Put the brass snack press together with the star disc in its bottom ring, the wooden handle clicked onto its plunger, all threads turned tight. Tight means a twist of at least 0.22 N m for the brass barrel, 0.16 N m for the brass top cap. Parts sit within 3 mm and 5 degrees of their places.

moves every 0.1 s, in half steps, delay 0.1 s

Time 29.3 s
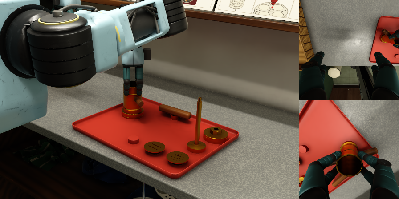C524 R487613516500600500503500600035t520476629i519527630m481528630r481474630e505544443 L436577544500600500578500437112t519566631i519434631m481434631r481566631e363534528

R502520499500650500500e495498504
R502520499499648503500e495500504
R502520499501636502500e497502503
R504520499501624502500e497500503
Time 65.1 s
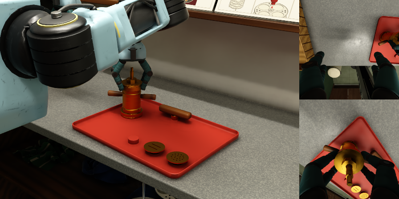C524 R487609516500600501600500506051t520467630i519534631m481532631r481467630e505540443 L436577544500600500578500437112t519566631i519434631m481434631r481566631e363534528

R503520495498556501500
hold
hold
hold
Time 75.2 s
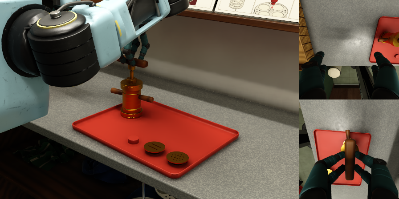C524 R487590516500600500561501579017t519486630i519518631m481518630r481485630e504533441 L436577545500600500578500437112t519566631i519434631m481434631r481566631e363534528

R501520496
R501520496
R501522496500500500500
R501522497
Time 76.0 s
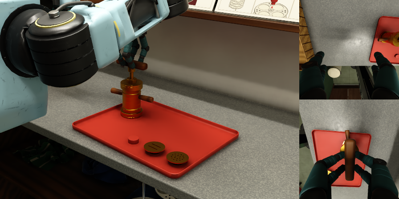C524 R486592516500600501561499579016t519486630i519518630m481518630r481485630e505534442 L436577545500600500578500437112t519566631i519434631m481434631r481566631e363534528

R499502496t500500501i500499500m500499500r500499500
R499500496t500498500i500502500m500502500r500498500
R499498496500500500500t500496500i500504500m500504500r500496500
R499484496t500489500i500510500m500510500r500489500
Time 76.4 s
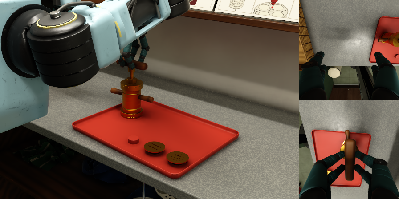C524 R486592516500600501561499579022t519483630i519521631m481520630r481482630e505534441 L437577545500600500578500437112t519566631i519434631m481434631r481566631e363534528

R498464488t500473500i500524499m500525500r500474500
R494444462i500521500m500521501r500476501
R488434430t500484500i500514500r500483500e537454450
R482438392m500505500r500493500e555448423
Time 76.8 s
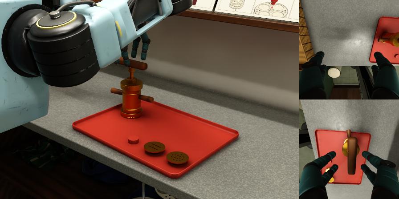C524 R486587513501600501561498579065t519459631i519540631m481540631r481461631e506531440 L436577545500600500578500437112t519566631i519434631m481434631r481566631e363534527

R475450365
R475462357
R476468367
R481478397
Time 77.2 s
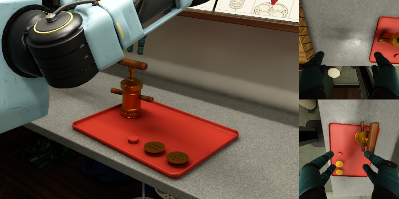C524 R482579493501600502561497579070t519457631i519543631m481543631r481457631e516524426 L437577545500600500578500437112t519566631i519434631m481434631r481566631e363534527

R487484428
R491492459
R495496478
hold
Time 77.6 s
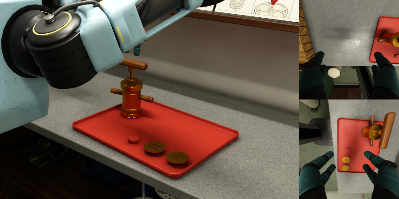C524 R481576482501600502561498579070t519457631i519543631m481543631r481457631e521522417 L437577545500600500578500437112t519566631i519434631m481434631r481566631e363534528

hold
hold
hold
hold
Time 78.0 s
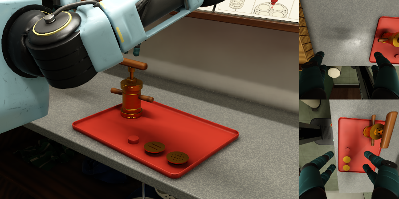C524 R480576482501600501561499579070t519457631i519543631m481543631r481457631e521522416 L437577545500600500578500437112t519566631i519434631m481434631r481566631e363534528

hold
hold
hold
hold
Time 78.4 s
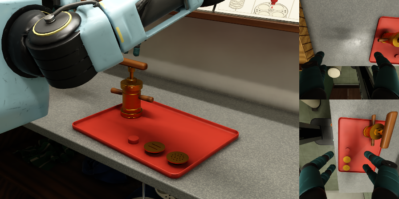C524 R480576482501600501561499579070t519457631i519543631m481543631r481457631e521522416 L437577545500600500578500437112t519566631i519434631m481434631r481566631e363534528

done
